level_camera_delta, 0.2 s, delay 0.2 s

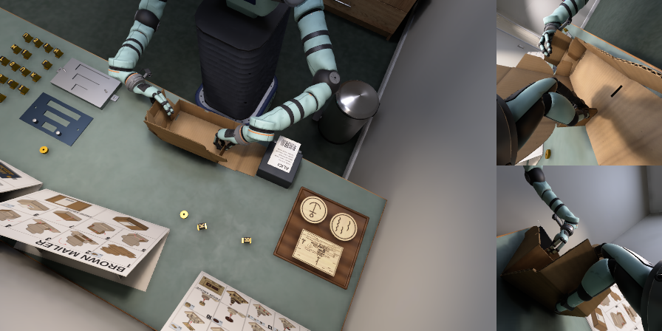R -207 941 532, 46 66 -60, 57 -73 -36, 81, tips 12 -11 103, 17 90 104, 3 89 105. L -4 974 426, -12 98 -18, 94 6 -33, 0, tips 13 -31 104, 17 -40 105, 4 -43 105. Base. Camera 1022, 8 93 35, 100 -8 0

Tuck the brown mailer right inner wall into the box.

Rt500500500i500500500m500500500 L501506502500500500501t500502500i500498500m500498500
